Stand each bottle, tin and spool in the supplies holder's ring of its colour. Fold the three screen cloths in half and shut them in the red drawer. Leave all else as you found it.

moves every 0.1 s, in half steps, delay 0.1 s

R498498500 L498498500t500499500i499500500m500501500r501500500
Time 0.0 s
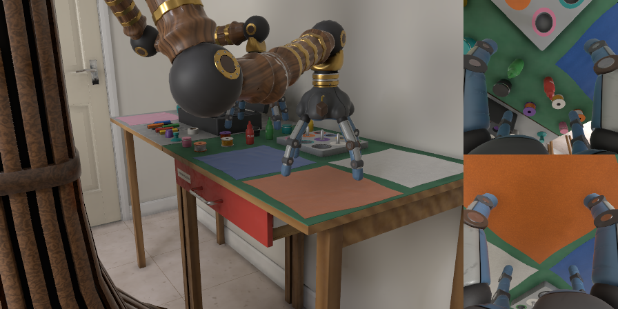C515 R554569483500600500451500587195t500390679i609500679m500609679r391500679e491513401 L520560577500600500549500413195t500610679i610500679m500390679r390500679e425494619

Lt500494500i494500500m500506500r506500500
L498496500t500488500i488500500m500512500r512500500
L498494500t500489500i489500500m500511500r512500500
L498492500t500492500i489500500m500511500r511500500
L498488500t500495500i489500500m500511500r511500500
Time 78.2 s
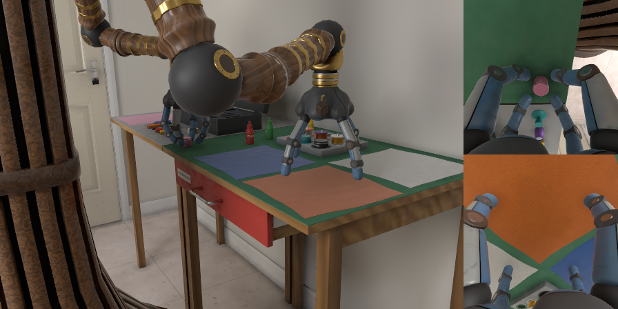C515 R554569483500600500451500587195t500390679i609500679m500609679r391500679e491513402 L462572572500600500472500404060t500540679i540500679m500460679r460500679e378484632

hold
hold
L498498498
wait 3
Lt500495500i494500500m500505500r505500500
Lt500489500i488500500m500511500r511500500
Lt500488500i487500500m500512500r511500500
Lt500488500i487500499m500512500r512500500
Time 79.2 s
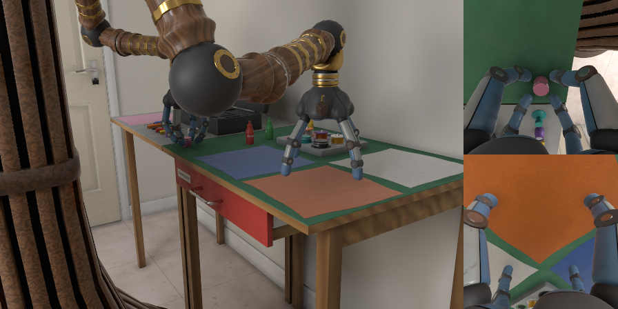C515 R554569483500600500451500587195t500390679i609500679m500609679r391500679e491513402 L462572572500600500472500404051t500535679i535500679m500464679r464500679e378484632

Lt500488500i486500499m500513500r512500500
Lt500488500i488500500m500513500r512500500
Lt500497500i498500500m500503500r506500500
Lt500496497i494500496m500507495r506500496
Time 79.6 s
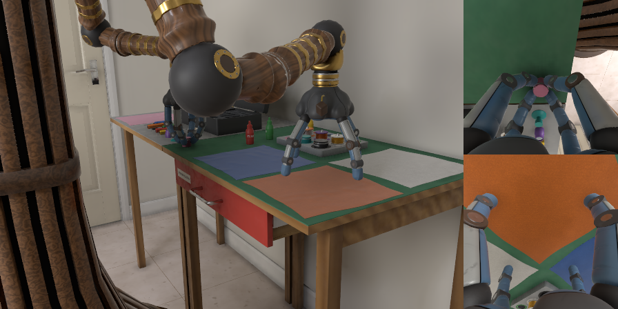C515 R554569483500600500451500587195t500390679i609500679m500609679r391500679e491513402 L462572572500600500472500404025t500521680i522500680m500476681r476500680e378484632

Lt500492494i488500492m500513491r512500492
Lt500489493i483500490m499517490r516500490
Li485500491
Li485500492r515500492
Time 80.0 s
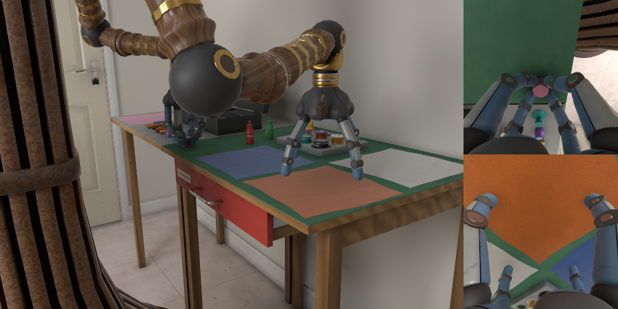C515 R554569483500600500451500587195t500390679i609500679m500609679r391500679e491513402 L462572572500600500472500404024t500521679i521500679m501477679r477500679e378484632

hold
hold
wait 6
L498494498
L498486498
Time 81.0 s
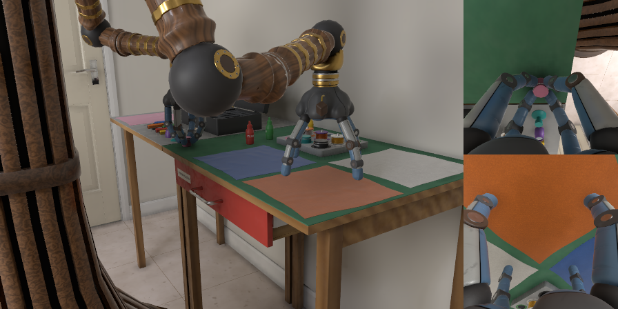C515 R554569483500600500451500587195t500390679i609500679m500609679r391500679e491513402 L462572572500600500472500404024t500521679i521500679m500477679r477500679e378484632

L498472500
L498462500
L500450498
L502440498e507486514
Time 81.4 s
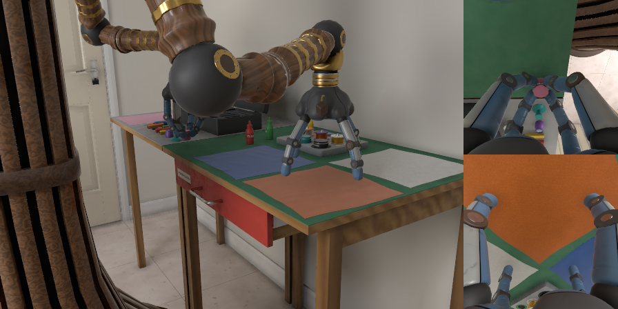C515 R554569483500600500451500587195t500390679i609500679m500609679r391500679e491513402 L461566572500600500472500404024t500521679i521500679m500477679r477500679e378483633

L509432498e517486516
L521432498500498500500e529494510
L546450497
L570474498
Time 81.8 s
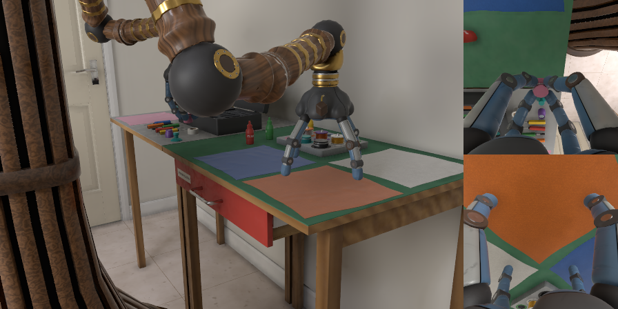C515 R554569483500600500451500587195t500390679i609500679m500609679r391500679e491513402 L464552572501600500473500404024t500521679i521500679m500477679r477500679e381480635

L584490497
L586498497
L584500497e582512490
L582498496e581506492
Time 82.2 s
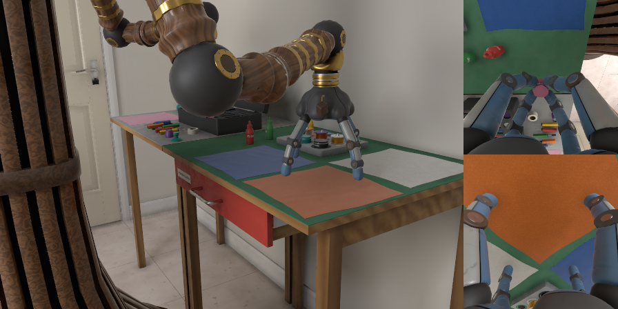C515 R554569483500600500451500587195t500390679i609500679m500609679r391500679e491513402 L484549571499600500473500404024t500521679i521500679m500477679r477500679e398485632

L584498497e578504487
L584500497e576502485
L584500497e574496486
L584498499e574494486
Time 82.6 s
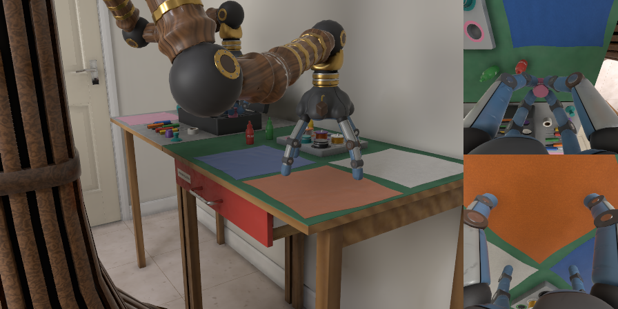C515 R554569483500600500451500587195t500390679i609500679m500609679r391500679e491513401 L503549570499600500473500404024t500521679i521500679m500477679r477500679e416486629

L586498499e573490484
L586500499e571488482
L584498498e571484482
L584498498e569482481
